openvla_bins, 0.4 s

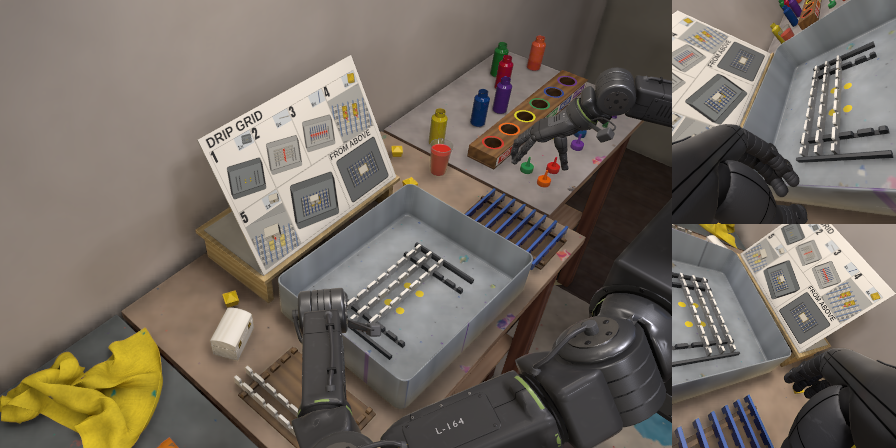R 419 -127 1303, 0 72 70, -97 -17 18, 81, tips 13 -10 103, 18 89 104, 3 90 105, -11 90 102, -24 88 86. L 1 186 1127, 0 70 71, -8 71 -70, 14, tips 12 -26 105, 20 -53 105, 6 -53 105, -8 -34 55, -18 -33 50. Base. Camera 1060, 0 -71 -70

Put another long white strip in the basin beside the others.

128 128 128 128 128 128 255 128 128 128 128 128 128 128 128 128 128 128 128 128 128 128 94 166 107 127 168 168 46 128 128 128 128 128 128 128 128 128 128 128 128 128 128 128 128 128 128
